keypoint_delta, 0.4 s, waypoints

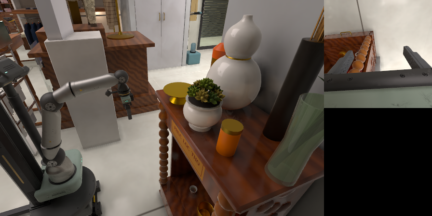R -203 588 845, 6 100 -1, -33 3 94, 110. Camera 1190, 0 55 83, 100 0 0

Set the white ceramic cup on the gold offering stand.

R523624438553474489568504490
